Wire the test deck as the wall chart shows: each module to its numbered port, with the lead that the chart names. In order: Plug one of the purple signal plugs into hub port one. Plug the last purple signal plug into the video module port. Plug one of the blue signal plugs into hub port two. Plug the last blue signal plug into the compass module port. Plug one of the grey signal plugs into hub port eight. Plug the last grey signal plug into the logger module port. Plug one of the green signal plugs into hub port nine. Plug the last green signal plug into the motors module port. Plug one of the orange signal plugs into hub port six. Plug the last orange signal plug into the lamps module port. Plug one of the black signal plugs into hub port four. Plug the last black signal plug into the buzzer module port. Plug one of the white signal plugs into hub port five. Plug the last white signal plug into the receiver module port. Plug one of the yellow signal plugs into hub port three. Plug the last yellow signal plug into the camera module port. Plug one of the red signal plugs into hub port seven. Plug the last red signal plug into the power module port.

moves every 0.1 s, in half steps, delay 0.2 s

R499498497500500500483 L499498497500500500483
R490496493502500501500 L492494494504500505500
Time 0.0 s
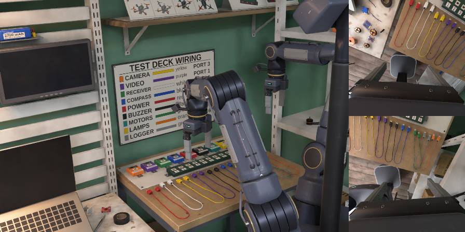C519 R593628635500600500561500579110e638566571 L514647581500600500561500579110e529571506

R473492489502500504467 L477490492511500512467
R446484480506500506500 L448478484519500525500
R413478472508500510464 L418466478529500536460
R390474467509500511500 L399458475535500545462
R382472464509500511476 L388456473537500549460
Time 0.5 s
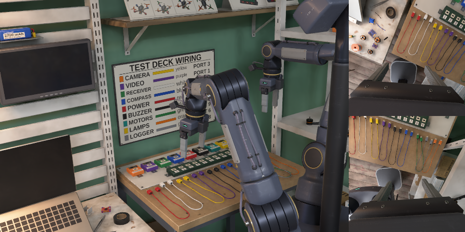C519 R582625632496600503561500579068e638566573 L504643579484598512561500579083e531568497

R384472465510500514500 L390456474539500550500
R399474468510500514480 L402460477538498547472
R420478475508500513500 L426468481532498541500
R449486483506500509500 L454480486523500530500
R474494492 L477488492514500519500
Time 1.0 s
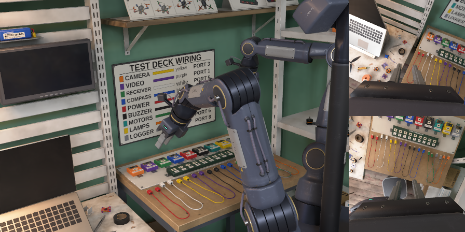C519 R555619624486598511561500579027e632567580 L478634573448575540560500580026e534564480

R491496496
L500498500
hold
hold
hold
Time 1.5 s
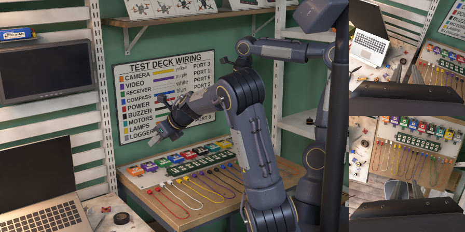C519 R552618624484598512561500579027e631567581 L475632573442568544560500580026e535564478

hold
R502498497 L501498496
hold
L502498497
R502498497
hold
B501499498
B504493489
L501498498 B510484474
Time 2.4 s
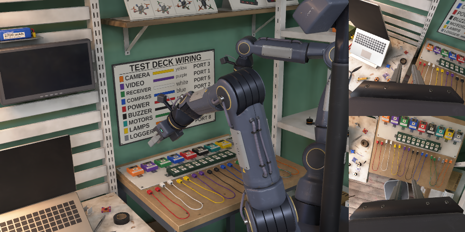C519 R552618623484598512561500579027e632567581 L475632572442568544560500580026e535564478

B517472456
B523463443
B526457433
B526456431
B525457433
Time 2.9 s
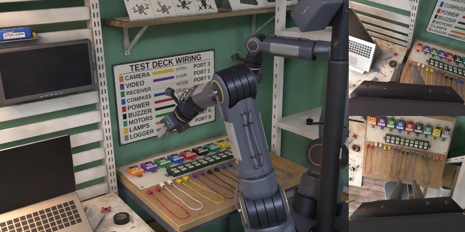C519 R570618643486598515571500570027e645567591 L487632602448568552571500571026e533564505

R502496494 B522462440
B518470453
B512481469
hold
hold
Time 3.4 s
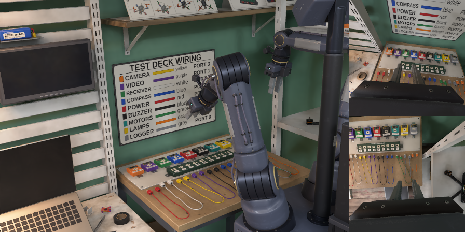C519 R603618667488598517584500554027e663567600 L513632645460568561584500555026e537564536

hold
hold
hold
hold
hold
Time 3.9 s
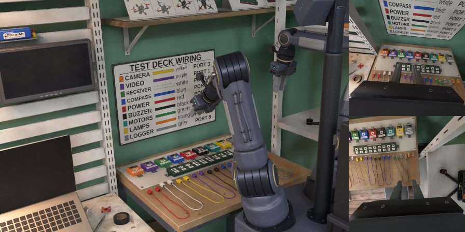C519 R604618668489598517585500553027e663567600 L514632646461568562584500554026e537564537

hold
R499502497 L501502498
R501510498e499510502 L501510498e500510500
R501520498e499522502 L499520497e500522500
R501530498e499534502 L499530497e500534500
R499538497e500540500 L499538497e500540500
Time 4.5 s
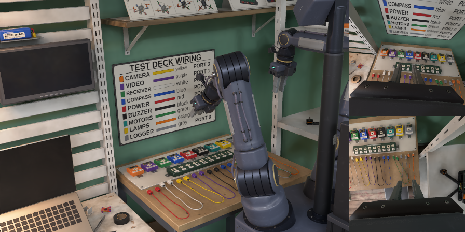C519 R604620668489598517585500553027e663569600 L514634646461568562584500554026e537566537

R499548497e500544500 L501548498e501544503
R499552497e500544500 L501554498e501544506
R501546498e500542500 L499546497e501542503
R502544497e500544500 L499542497e500542500
R501542496e500544500 L501540498e500544500
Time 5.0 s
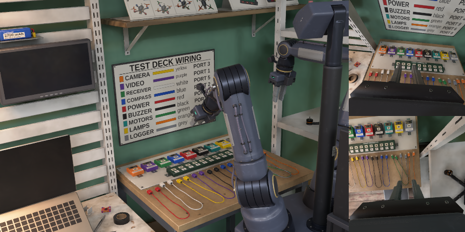C519 R603631668489598517585500553027e663579600 L514645646461568562584500554026e538577537

R501542498e500544500 L501542498e502544501
R499542497e499544502 L501544498e502544501
R501542498e499546502 L499542497e500546500
R499542497e499546502 L501542498e498546499
R499544497e499544502 L499544497e500544500
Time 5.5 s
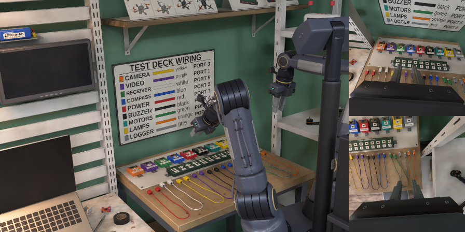C519 R604642668489598517585500553027e663591600 L514657646461568562584500554026e538588537

R501544498e500544500 L501544498e500544500
R501542498e500544500 L501542498e500544500
R499542497e500544500 L501542498e500544500
R499542497e500544500 L499542497e500544500
R501538498e500542500 L499540497e500542500
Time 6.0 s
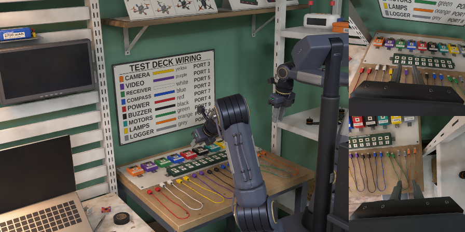C519 R604654668489598517585500553027e663602600 L514668646461568562584500554026e538599537

R501540498e500544500 L499540497e500544500
R501544498e500546500 L501544498e500546500
R499542497e499544502 L501542498e500544500
R499544497e499544502 L501544498e500544500
R501544498e500546500 L499544497e500546500
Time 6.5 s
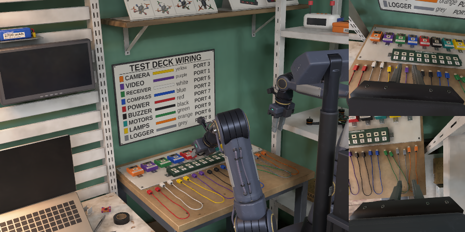C519 R604665668489598517585500553027e663613600 L514679646461568562584500554026e538611537

R501542498e500546500 L501540498e498546499
R501536498e501546503 L499536497e498544496
R499528497e501542503 L499528497e498542496
R501516498e499526502 L499516497e499526497
L501506498
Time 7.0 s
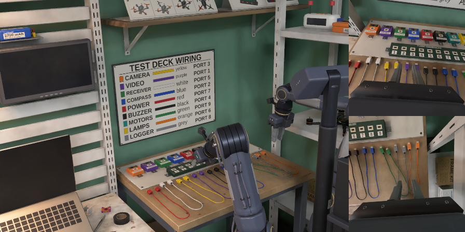C519 R604676668489598517585500553027e664625600 L514690646461568562584500554026e537622537

hold
hold
hold
hold
L492522519
L485544536498500499500
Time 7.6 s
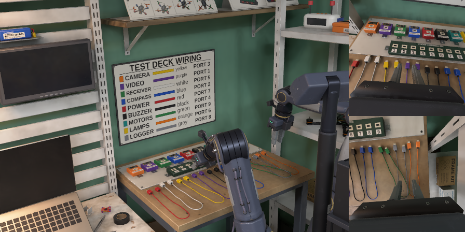C519 R604677668489598517585500553027e663626600 L514691646461568562584500554026e537623537

L485564533
L493562514
L499542502500500500500
L500514500
hold
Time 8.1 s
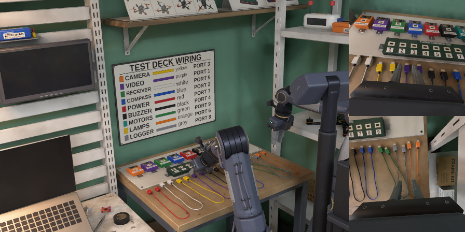C519 R604677668489598517585500553027e663626600 L511704652461569561584500554026e540625549

L499498497500500500473
hold
hold
L501500498
hold
hold
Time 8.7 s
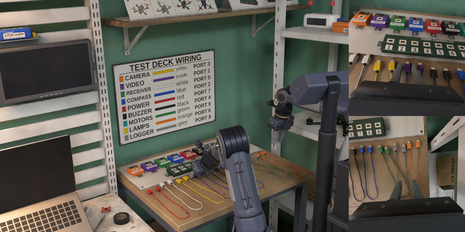C519 R604677668489598517585500553027e663626600 L511704652461569561584500554016e540625549

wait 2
L501492498
L501484498499502502500
L498468499493512510500
L498458499487524520500
L498448499474544538500
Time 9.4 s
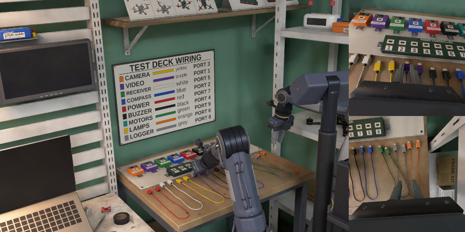C519 R604677668489598517585500553027e663626600 L512703652461569561585501553015e539625547

L499446497464562553500
L498446499460572560500
L493446500459576564500
L487450501459576564500
L479454503459574561500
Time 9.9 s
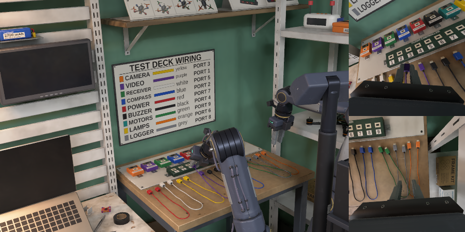C519 R604677668489598517585500553027e663626600 L511690652462570560589545503015e533625542

L468460505457576563500
L459472506460574562500
L452486506460576562500
L451494508460576562500
L448500509460576562500
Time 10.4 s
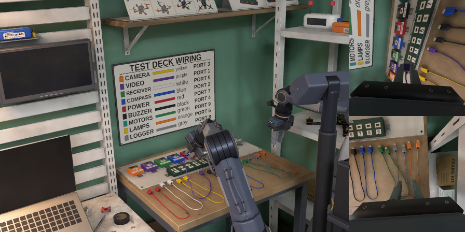C519 R604677668489598517585500553027e663626600 L504680654463571559534570437015e528626542

L451506508460576562500
L459520506460578562500
L473532508460578562500
L480532515462574559500
L484526520464566553500
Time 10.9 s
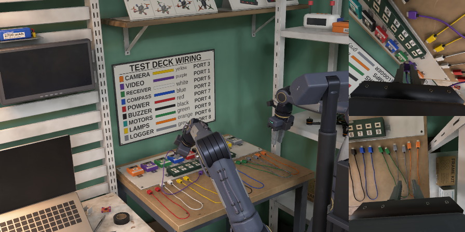C519 R604677668489598517585500553027e663626600 L492683656463572559451539422015e522629545

L489516517475546536500
L493508510487526520500
hold
L500500500
hold
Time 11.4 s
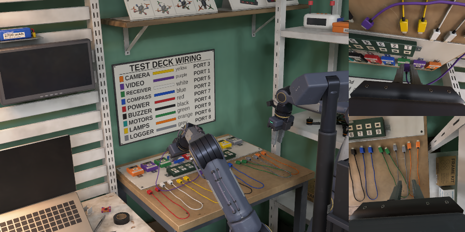C519 R604677668489598517585500553027e663626600 L488688660464573558415500447015e518632549

hold
hold
hold
hold
L501498498
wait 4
L506512499
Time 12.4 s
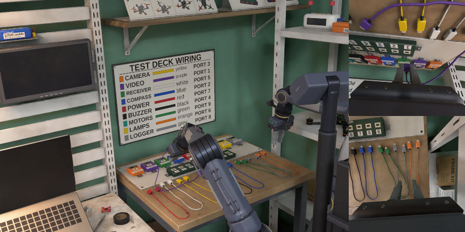C519 R604677668489598517585500553027e663626600 L489688660464573558416500446015e518632549

L508526498
L506532499
L501528498
L501522498
L501518498
L501516498
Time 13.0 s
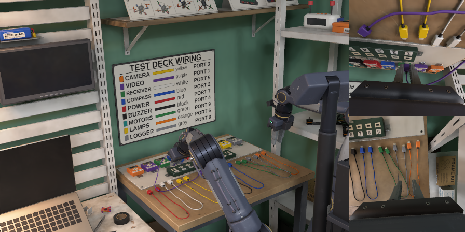C519 R604677668489598517585500553027e663626600 L490695660464573558416500446015e518633551

L499516497
L500522500
L500526500
L500530500
L500528500497502498500
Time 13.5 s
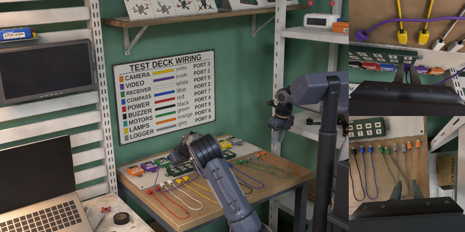C519 R604677667489598517585500553027e663626600 L489697660463572559416500446015e519633551

hold
hold
L500512500
L501504498495500497511
L501502498
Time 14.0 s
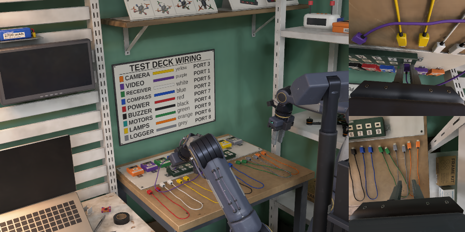C519 R604677667489598517585500553027e663626600 L490698660463571559415500447015e519633551

hold
hold
hold
L501496498
L501496498
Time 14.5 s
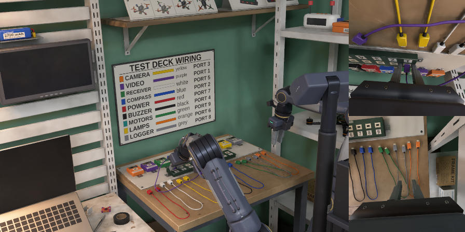C519 R604677668489598517585500553027e663626600 L490699660464573558415500447026e518633551

L504490493
L507480486
L513458477504494493500
L516438472512486482500
L516426477524470458500
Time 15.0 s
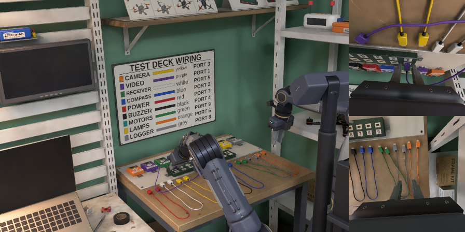C519 R604677668489598517585500553027e663626600 L491696658464573558415500447026e519632548

L513420480534456436500
L522422488537448421500
L539432492533446416500
L558452496526446411500
L574474497519448411500
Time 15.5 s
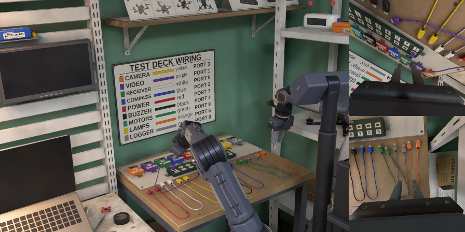C519 R604677668489598517585500553027e663626600 L496677654479572566450550429026e520629537

L580498499511448409500
L577518501507448408500
L558544500499448408500
L537564499492448408500
L516570498485448408500
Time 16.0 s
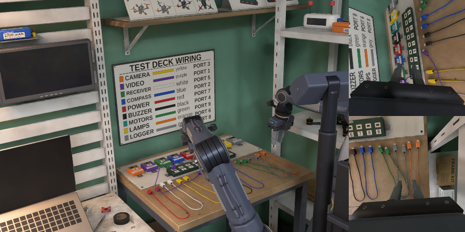C519 R604677668489598517585500553027e663626600 L514675654504570571536566433026e522628535

L506564499481450410500
L501544498482462427500
L501530498483472447500
L501512498490486472500
L501504498
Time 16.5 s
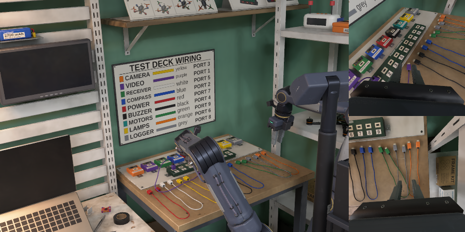C519 R604677668489598517585500553027e663626600 L517690654527568568589509456026e516631540

hold
L499498497500500500500
hold
L502502501
L507520514499504502500
L513542528499508502500
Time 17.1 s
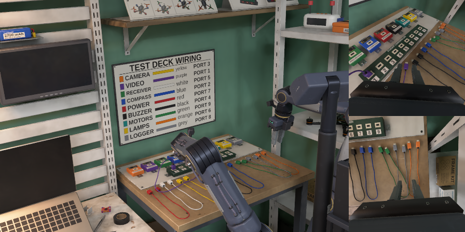C519 R604677668489598517585500553027e663626600 L517692654530568567591500460026e516632541

L511560527499508502500
L507562514
L503540502500502500500
hold
L501500498
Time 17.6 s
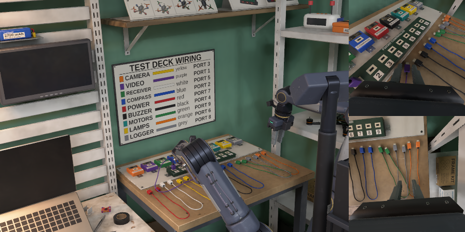C519 R604677668489598517585500553027e663626600 L519704659532569565589500455026e512636549

L501500498500500500474
hold
L499498497
hold
hold
hold
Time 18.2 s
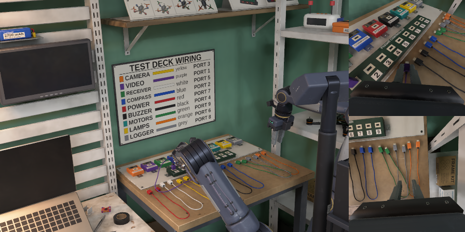C519 R604677668489598517585500553027e663626600 L519705659532569565589500455015e511636549

L500482500
L500460500
L501424498504504508500
L501396498508510517500
L498376499514520536500
L496372499519528554500
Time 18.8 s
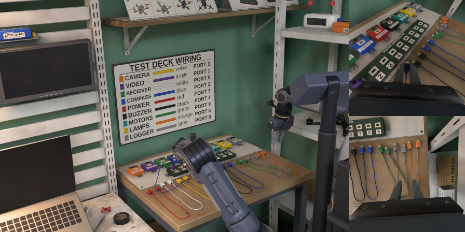C519 R604677668489598517585500553027e663626600 L519694659531569565588504454015e515633545

L486374503519534561500
L472376505517536564500
L444388511514536565500
L422404515513536567500
L400432519508536566500
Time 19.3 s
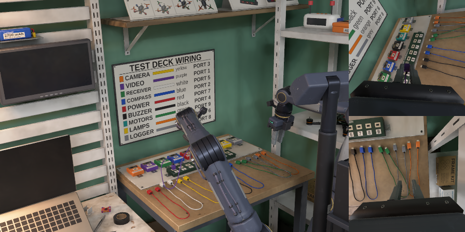C519 R604677668489598517585500553027e663626600 L514662660515571569559549436015e520630544

L387452520503536567500
L379472522499536567500
L378486524496536567500
L378508524494536566500
L382530522490536565500
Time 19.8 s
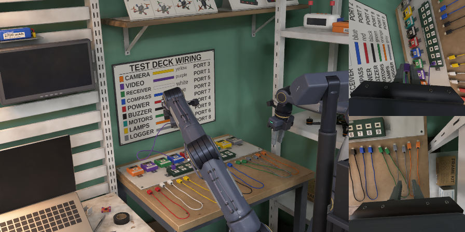C519 R604677668489598517585500553027e663626600 L487649665496572569500569428015e515638559

L407564517485536565500
L436592512482538565500
L467614506479538563500
L489622502476538561500
L498614506475536555500
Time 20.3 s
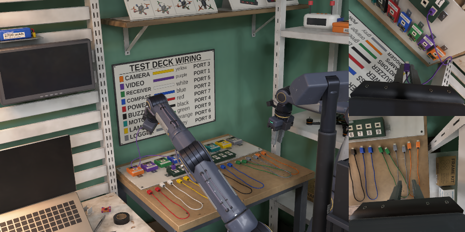C519 R604677668489598517585500553027e664626600 L463663670477573564442543431015e509644564

L495596511474534550500
L490566518480524533500
L490534518490512515500
L493510510497504505500
hold
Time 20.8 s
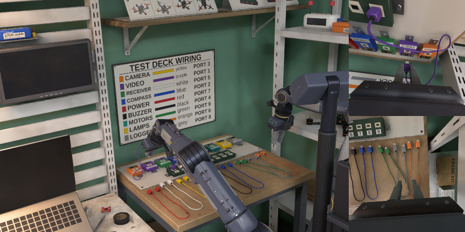C519 R604677668489598517585500553027e664626600 L461687673464573558416501446015e509646566

hold
hold
L507512500e508496503
L512526501503498499500e509496501
L510532500
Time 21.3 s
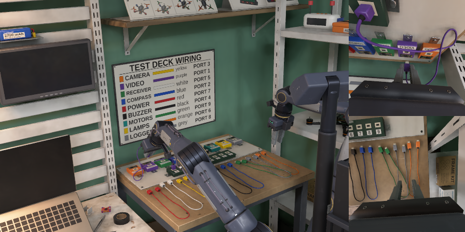C519 R604677668489598517585500553027e664626600 L461689674464573557415500447015e509646567

L502530497500500500500
L499522497
L501518498
L501516498
L501516498
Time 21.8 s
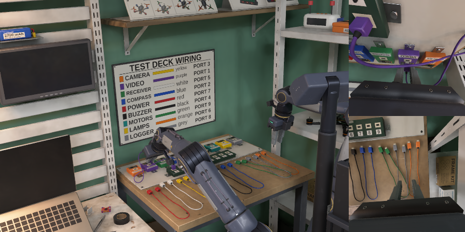C519 R604677668489598517585500553027e664626600 L462696675463573558416500446015e509646567

L501522498
L501528498
L503530499
L503530499
hold
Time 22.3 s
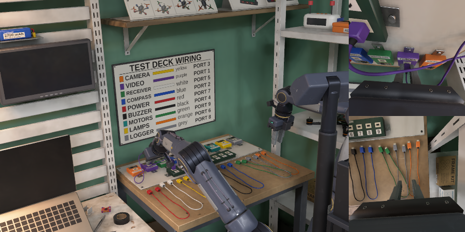C519 R604677668489598517585500553027e663626600 L462698674462572559416500446015e509646567

hold
L503512499
L503504499495500497511
L503502499
hold
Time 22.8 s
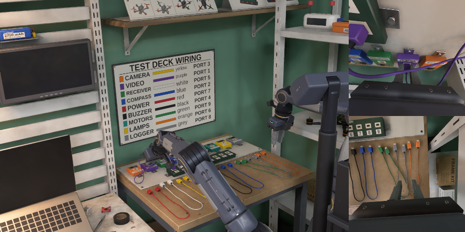C519 R604677668489598517585500553027e663626600 L462698674463572558416500446015e509646567

L503500499
L502494497
L506484487
L512466479
L516432472504498498500
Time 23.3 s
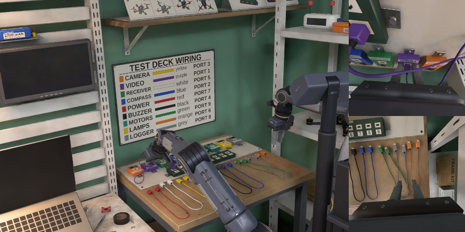C519 R604677668489598517585500553027e664626600 L462698674463573557416500446026e510645566

L521402473506490492500
L535388477516470477500
L553392485527450460500
L584418489536436447500
L611446493539428439500
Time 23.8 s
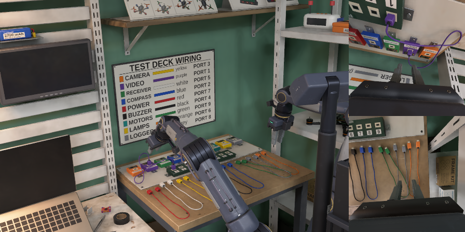C519 R604677668489598517585500553027e663626600 L470675668463572558428518433026e516638560

L627470494540426438500
L627484494539426439500
L629492495539426439500
L630496496540428438500
L630500496541428436500
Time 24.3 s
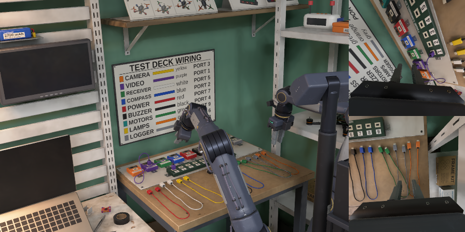C519 R604677668489598517585500553027e663626600 L500667667463571560502565424026e531629554

L629504495539428435500
L631512495539426435500
L626520496538428436500
L618542497539428435500
L596564497539428435500
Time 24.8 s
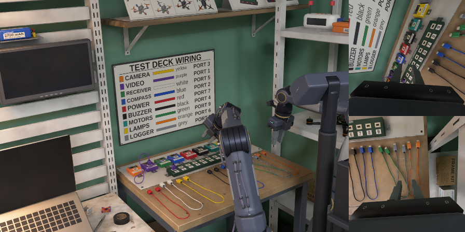C519 R604677668489598517585500553027e663626600 L534670667464570562575562474026e545625553

L560584497539428435500e561500510
L528588497539432435500
L507568497531444446500
L501544496524460461500
L499520497512478479500
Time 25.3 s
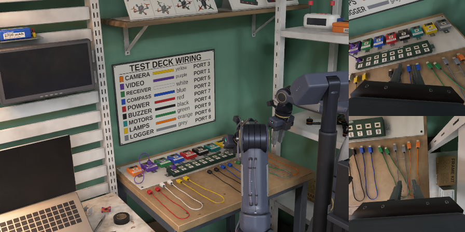C519 R604677668489598517585500553027e663626600 L548689667464568563591511540026e559625555

L499506497506492492500
hold
L499498497500500500500
hold
hold
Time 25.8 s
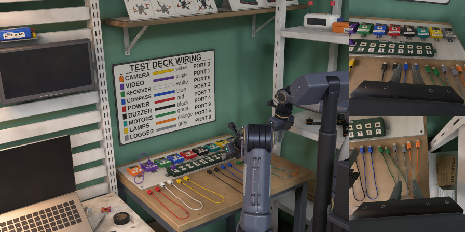C519 R604677668489598517585500553027e663626600 L548691667464568564587500549026e561626555

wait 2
L489520512
L480544525
L482562524500498500500
L491560510
L497540501
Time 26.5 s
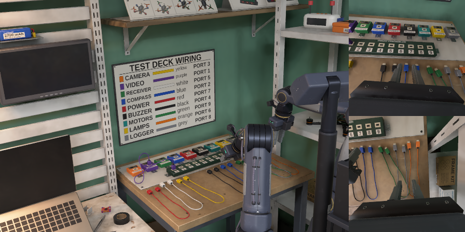C519 R604677668489598517585500553027e663626600 L545697670464568564587500549026e563628561

hold
hold
L501498498500500500474
hold
hold
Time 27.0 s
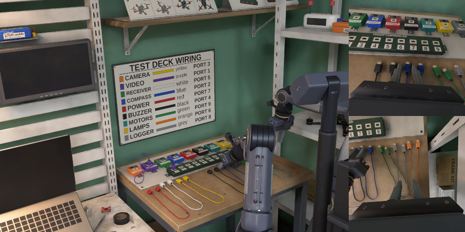C519 R604677668489598517585500553027e663626600 L545704671464568564587500550026e565629564

hold
hold
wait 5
L497498498
hold
hold
